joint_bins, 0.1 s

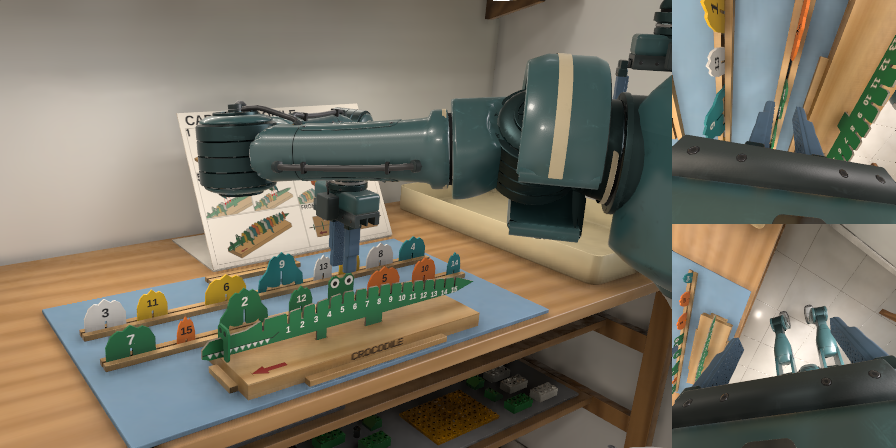R joints 118 6 -90 80 -63 97 -104, 415 39 330, 0 0 -100, 0 -100 0, 110. L joints -47 81 42 111 83 -87 -26, 331 478 87, 0 0 -100, -66 -75 0, 24. Torso joints 370. Base. Camera -638 272 469, 93 21 -31, 24 -97 4

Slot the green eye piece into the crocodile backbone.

128 128 128 128 128 128 128 255 127 128 126 128 127 131 128 56 128 128 128 128
